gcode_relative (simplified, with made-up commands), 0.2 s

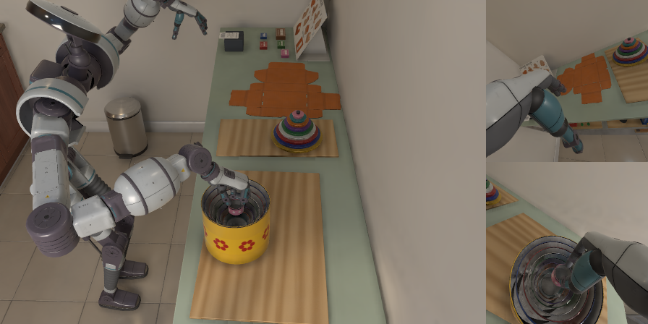R 676 -353 207, 0 4 -100, 100 6 0, 12, tips 22 38 153, 23 85 154, 9 56 78. L 403 554 370, 0 0 -100, -92 -38 0, 119, tips 21 14 152, 30 -130 154, 6 -130 154. Base. Camera 796 -1473 1373, -6 75 -66, 100 6 -2

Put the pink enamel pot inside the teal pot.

T1 G91 G1 X0.4 Y0.2 Z-35.2 A0.0 B0.0 C0.0 S0.0
T1 M100 (thumb) 0.9 4.1 -1.8
T1 M100 (index) 1.1 -3.0 -1.0
